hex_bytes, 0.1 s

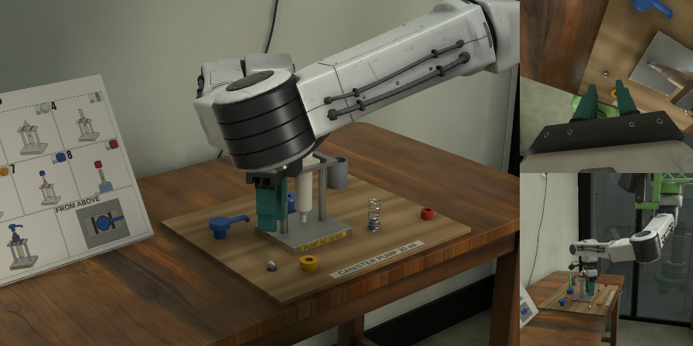R 10 564 1224, 0 100 0, 33 0 94, 34. Base. Camera 663, -1 37 93, 100 1 0

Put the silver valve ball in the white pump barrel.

7FF7F78A0800800800A22800800800
